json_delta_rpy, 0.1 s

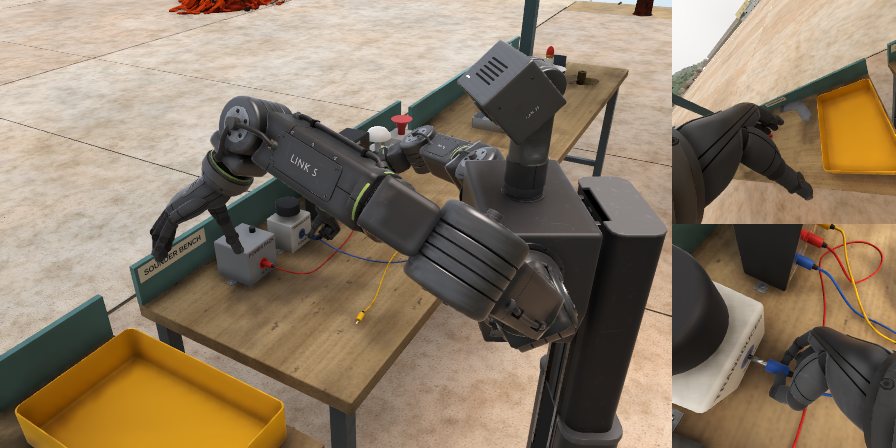R 470 -608 38, 52 22 -83, -50 -71 -50, 4, tips 15 26 90, 16 48 91, 5 37 53, -9 36 47, -18 35 43. L 528 210 536, 0 0 -100, -100 0 0, 81, tips 13 10 103, 18 -89 104, 3 -90 105, -11 -90 102, -24 -88 86. Base. Camera 292 892 973, 7 -86 -50, -100 -6 -3

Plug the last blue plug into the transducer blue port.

{"right": {"position": {"x": 3.1, "y": -1.8, "z": 0.0}, "rotation": {"roll": -0.7, "pitch": -0.8, "yaw": -0.4}, "grip": 0.00, "thumb": {"thumb_x": 0.9, "thumb_y": 4.0, "thumb_z": -4.0}, "index": {"index_x": 0.8, "index_y": -4.0, "index_z": -4.1}}, "left": {"position": {"x": -0.1, "y": 0.4, "z": 0.0}}}
